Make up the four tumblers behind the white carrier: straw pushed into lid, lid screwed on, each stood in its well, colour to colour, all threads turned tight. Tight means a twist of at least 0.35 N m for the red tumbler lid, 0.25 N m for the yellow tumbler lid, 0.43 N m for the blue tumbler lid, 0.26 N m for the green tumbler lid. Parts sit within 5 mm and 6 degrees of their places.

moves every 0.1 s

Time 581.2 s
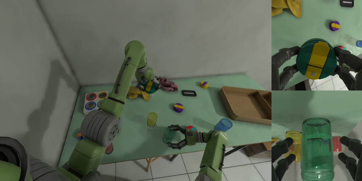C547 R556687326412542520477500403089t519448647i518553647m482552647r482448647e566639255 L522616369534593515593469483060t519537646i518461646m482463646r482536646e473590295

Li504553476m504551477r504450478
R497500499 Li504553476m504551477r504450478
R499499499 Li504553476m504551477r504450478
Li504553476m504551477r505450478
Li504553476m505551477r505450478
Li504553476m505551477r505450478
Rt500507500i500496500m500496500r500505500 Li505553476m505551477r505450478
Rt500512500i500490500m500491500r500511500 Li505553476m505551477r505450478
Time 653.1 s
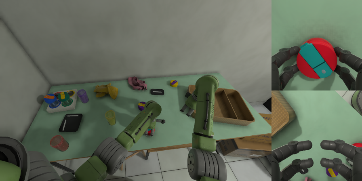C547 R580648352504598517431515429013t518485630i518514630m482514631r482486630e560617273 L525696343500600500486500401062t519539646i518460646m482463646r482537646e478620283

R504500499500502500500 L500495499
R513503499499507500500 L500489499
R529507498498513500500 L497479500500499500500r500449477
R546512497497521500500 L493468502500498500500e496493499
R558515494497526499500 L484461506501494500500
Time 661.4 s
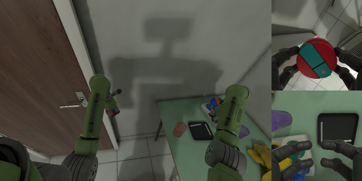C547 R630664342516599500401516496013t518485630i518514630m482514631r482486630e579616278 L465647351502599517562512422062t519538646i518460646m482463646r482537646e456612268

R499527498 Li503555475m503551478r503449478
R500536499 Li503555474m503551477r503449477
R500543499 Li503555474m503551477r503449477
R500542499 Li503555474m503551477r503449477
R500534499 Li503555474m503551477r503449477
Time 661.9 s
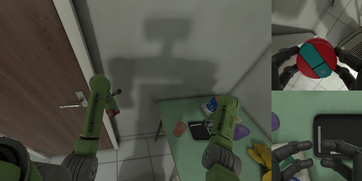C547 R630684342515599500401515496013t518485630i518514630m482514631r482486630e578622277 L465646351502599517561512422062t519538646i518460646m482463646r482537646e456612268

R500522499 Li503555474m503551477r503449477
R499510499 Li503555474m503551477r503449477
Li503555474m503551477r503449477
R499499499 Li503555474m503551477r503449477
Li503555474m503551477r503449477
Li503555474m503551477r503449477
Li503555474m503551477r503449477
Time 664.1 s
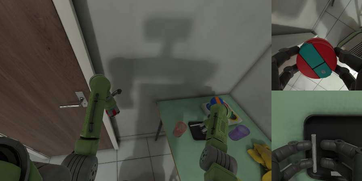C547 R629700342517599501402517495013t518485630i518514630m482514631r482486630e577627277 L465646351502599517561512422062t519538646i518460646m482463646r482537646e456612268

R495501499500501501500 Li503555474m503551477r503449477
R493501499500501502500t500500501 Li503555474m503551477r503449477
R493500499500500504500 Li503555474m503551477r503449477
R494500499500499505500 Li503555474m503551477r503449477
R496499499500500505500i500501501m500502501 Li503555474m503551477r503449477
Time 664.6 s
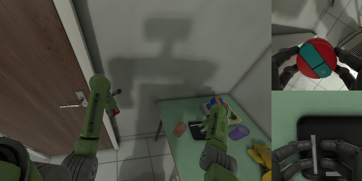C547 R627701342512599501401512496013t518485631i518514630m482513630r482486630e578627277 L465646351502599517561512422062t519538646i518460646m482463646r482537646e456612268

R497499499500500504500 Li503555474m503551477r503449477
Li503555474m503551477r503449477
Rm500500499 Li503555474m503551477r503449477
Rm500499500 Li503555474m503551477r503449477
Li503555474m503551477r503449477
Ri500495500m500495500r500504501 Lt499468490i503548481m503545483r503455483
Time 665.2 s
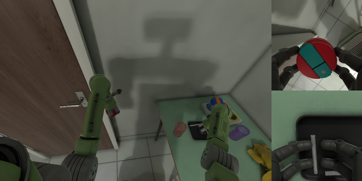C547 R626701342509600501400509496013t518485631i518515631m482514631r482486630e579626278 L465646351502599517561512422062t519538646i518460646m482463646r482537646e456612268

Rm500495500 Lt499474494i504540487m504537489r504464489
Ri500495500m500495500r500505500 Lt499478496i504535490m504531492r504469492
Ri500495500m500495500r500499500 Lt499481496i504532491m504527493r504472493
Ri500495500m500495500 Lt499482497i504529493m504525495r504475495
Ri500495500m500498500 Lt499484497i504527493m504522495r504477495
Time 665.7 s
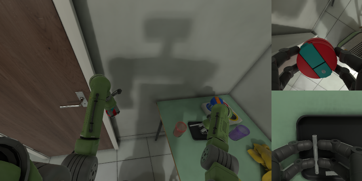C547 R626701342509600501400509496006t518486631i518508631m482507631r482488631e579626278 L465646351502599517561512422063t519539646i518460646m482463646r482538646e456612268

Rt500503498i500497497m500497497r500506497 Lt499485498i504525494m504521496r504478496
Rt500504498i500497497m500497497r500508497 Li504524495m504520497r504479496
Rt500505498i500497497m500496497r500508497 Lt499486498i504523495m504519497r504480496
R499499499i500496497m500494497r500508497 Li504523495m504518497r504480496
R499498499i500494497m500493497r500508497 L503498501500499499500i504522496m504518497r504480497
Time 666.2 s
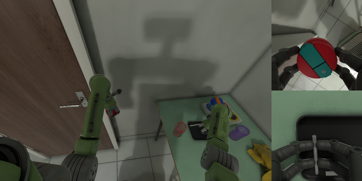C547 R626701342509600501400509496001t518489630i518506630m482507630r482490630e578626278 L465646351502599517561512422063t518540646i518460646m482463646r482538647e456612268

R499496499t500503498i500493496m500492496r500509496 L510495505499498497500i504522496m504518497r504481497
R499491499t500504498m500491495r500510495 L522491510498497495500t499487498i504522496m504518497r504481497
R499483500i500492495m500491494r500511494 L537486516497495492500i504522496m504517497r504481496
R496475503500498503500i500491495m500490494 L550482519497493489500i504522496m504517497r504481496
R488469507501494507500t500505497i500490494m500490493r500512493 L557479518496492488500i504521496m504517497r504481497
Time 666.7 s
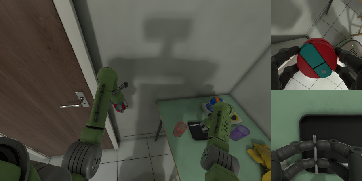C547 R625695342508600501400508495000t518489630i518506630m482506630r482490631e578625277 L481641357512598513568502427064t518540646i518460646m482463646r482538647e459607278

R477467513503488512500m500489492r500513492 L562478515495492488500i504521496m504517497r504481497
R464469519505481519500t500506497i500489493m500488492r500514492 L565478511495491488500i504521496m504517497r504481497
R454472523508476524500 L566478507495491487500i504522496m504517497r504481497
R447474523511474526500 L566480503495492488500i504522496m504517497r504481497
R444475521514473526500 L558482500495494489500i504521496m504517497r504481497
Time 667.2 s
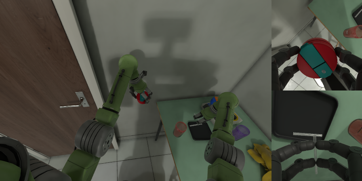C547 R605680352473596509410479461000t518490630i518506630m482506630r482490631e580617281 L515630362530595506576480439064t518540646i518460646m482463646r482538647e469595290

R442475518517474526500 L543487498497495492500i504521496m504517497r504481497
R441475515520475526500 L525492497498497495500i504521496m504517497r504481497
R439476512523477526500 L510496497i504522496m504517497r504481497
R438476509525479525500 Li504522496m504517497r504481497
R438476506527481525500 L498499499i504521496m504517497r504481496
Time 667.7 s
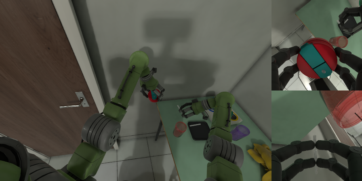C547 R574667361430569518449470419000t518490630i518506630m482506630r482490631e578616282 L528627362536593504577472443064t518540646i518460646m482463646r482538647e473592292

R439476503528483524500 L498499500501500499500i504521496m504517497r504481496
R438478500530486524500 Li504521496m504517497r504481497
R440478498529489523500 L499500499i504521496m504517497r504481497
R444477496526492520500 Li504521496m504517497r504481497
R453477496521495515500 Li504521496m504517497r504481497
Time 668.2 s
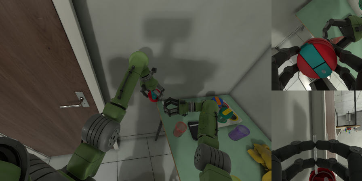C547 R543654362406527523477502403000t518490630i518506630m482506630r482490631e570625277 L528627362537593505577472443064t518540646i518460646m482463646r482538647e473593292

R465482496513498510500 Li504521496m504517497r504481497
R479487498506499505500 Li504521496m504517497r504481497
R491494499 Li504522496m504517497r504481497
R498498499501500501500 Li504522496m504517497r504481497
Li504521496m504517497r504481496
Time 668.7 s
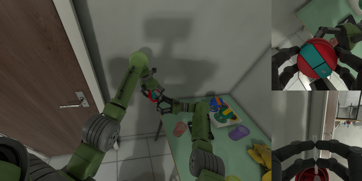C547 R533648361404515523479512403000t518490630i518506630m482506630r482490631e566628275 L528627362537593505577472443064t518540646i518460646m482463646r482538647e473593292

Rr500515490 Li504521496m504517497r504481496
R498497499 Li504521496m504517497r504481496
R497492499500499500500 Li504521496m504517497r504481497
R496488498 Li504521496m504517497r504481497
R496489498 Li504521496m504517497r504481497
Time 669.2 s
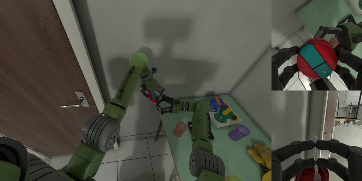C547 R533646361404515523479513403000t518490630i518506630m482506630r482490631e566627275 L528627362537593505577472443064t518540646i518460646m482463646r482538647e473593292

R497492498 Li504521496m504517497r504481497
R497494499 Li504522496m504517497r504481497
R497495499 Li504522496m504517497r504481497
R497497499 Li504521496m504517497r504481497
R496498500 Li504521496m504517497r504481496
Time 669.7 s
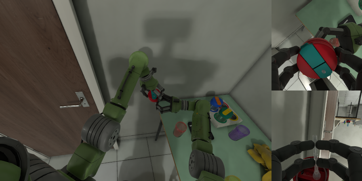C547 R531643361404515523479512403001t518489631i518506630m482506630r482489631e565627274 L528627362537593505577472443064t518540646i518460646m482463646r482538647e473593292

R496499500 Li504521496m504517497r504481496
R496499500 Li504521496m504517497r504481497
R496500500 Li504521496m504517497r504481497
R498499499500500498500 Li504521496m504517497r504482497
R501497498499501494500 Li504522496m504518497r504482497
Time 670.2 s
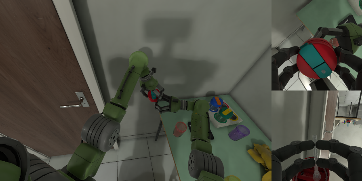C547 R530643361404515523479513403001t518489631i518506630m482506630r482489631e565627274 L528627362537593505577472443064t518539646i518460646m482462646r482538646e473593292

R503495498498502490500 Li504522496m504518497r504482497
R504494497498502488500 Li504522496m504518497r504482497
R504495497498501489500 Li504522496m504518497r504482497
R503496498498501492500 Li504522496m504518497r504482497
R502497499499501495500 Li504522496m504517497r504482497
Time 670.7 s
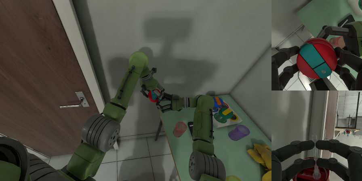C547 R533642360409532524479513403001t518489631i518506630m482506631r482489631e564625272 L528627362537593505577472443064t518540646i518460646m482462646r482538646e473593293

R501498499499500497500 Li504522496m504517497r504482497
Li504522496m504517497r504482497
R500499499500500500500 Li504522496m504517497r504482497
Li504522496m504517497r504482497
Li504522496m504517497r504482497
R499498499 Li503522496m504517497r504481497
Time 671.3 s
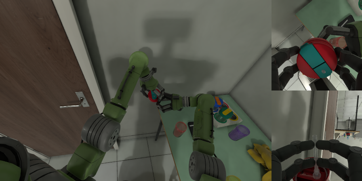C547 R533641360409535524479513403001t518489631i518506630m482507631r482489631e564625272 L528627362537593505577472443064t518540646i518460646m482462646r482538647e473593292

R497495498 Li503522496m504517497r504481497
R497492498 Li503522496m504517497r504482497
R496491499 Li503522496m504517497r504481497
R496491499i500489493 Li503522496m504517497r503481497
R497492499 Li503522496m503517497r503481497
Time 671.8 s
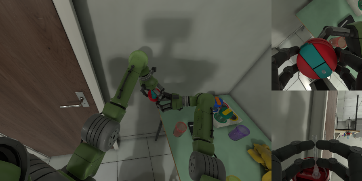C547 R532640360410535524479512403001t518489631i518506631m482506631r482489631e564625272 L528626362537593505577472443064t518540646i518460646m482463646r482538646e473592292

R497492499 Li503522496m503517497r503481497
Li503522496m503517498r503481497
R499495500 Li503522496m503517498r503481497
R501500500 Li503522496m503517498r503481497
R502503500 Li503522496m503517498r503481497
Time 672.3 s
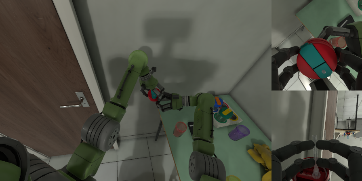C547 R532640360409535524479512403001t518489631i518507631m482506631r482489631e564625272 L528626362537593505577472443064t518540646i518460646m482463646r482538646e473592293

Li503522496m503517497r503481497
R500500499 Li503522496m503517497r503481497
Li503522496m503517497r503481497
Li503522496m503517497r503481497
Rt500504498i500490495m500489494r500514493 Li503522496m503517497r503481496
Rt500494507i500504508m500503507r500501506 Li503522496m503517497r503481496
Rt500470517i500532519m500532518r500472518 Li503522496m503517497r503481497
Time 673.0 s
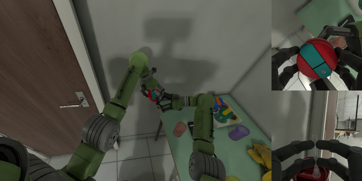C547 R533641360409535524479513403002t518489632i518506632m482506632r482490633e564625272 L528626362537593505577472443064t518540646i518460646m482462646r482538646e473593292

Rt500449517i500557517m500557517r500447517 Li503521496m503517497r503482497
Rt500450508i500559507m500555509r500444508 Li503521496m503517497r503482497
Rt500469500i500540498m500536499 Li503522496m503517497r503481497
Rt500486498i500519496m500520496r500481496 Li503522496m503517497r503481497
Rt500493498 Li503522496m503517497r503481497
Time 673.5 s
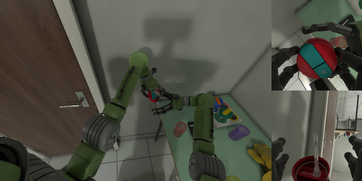C547 R533641360409535524479513403125t518431648i518572648m482568648r482431648e564625272 L528627362537593505577472443064t518540646i518460646m482463646r482538646e473593292

Li503522496m503517497r503481496
Rt500497499 Li503522496m503517497r503481496
Li503522496m503517497r503481496
R502500498t500509500i500495500m500495500r500505500 L498497500499497500500t500478496i503534491m503530493r503469492
R508501498t500513500i500490500m500490500r500511500 L496492502498491500500t500465489i503550480m503547482r503452481e500499503
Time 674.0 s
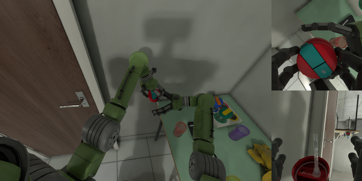C547 R533641360409535524479513403126t518428647i518572647m482572647r482428647e564625272 L528627362537593505578472444063t518539646i518460646m482463646r482538646e473593292

R518502495t500511500i500489500m500489500r500512500e503500503 L493485505497483499500t500461487i502554476m503551478r502448477e500501505
R532502491499502499500t500508499i500490499m500490499r500511499e511495498 L491479508495475499500i502554476m503550478r502448477e500499506
R544501485497505499500t500506500i500490500m500490500r500511500 L490477509495472499500t499462487i502554476m503550478r503449477e500497507
R552501477496509498500t500505500i500496500m500491500r500504500e508497495 L491481507496477499500i502554476m503550478r503449477e500495505
R555501470495511498500t500505500i500495500m500496500r500505500e511500479 L494488503498485499500i503554475m503550478r503449477e500498503
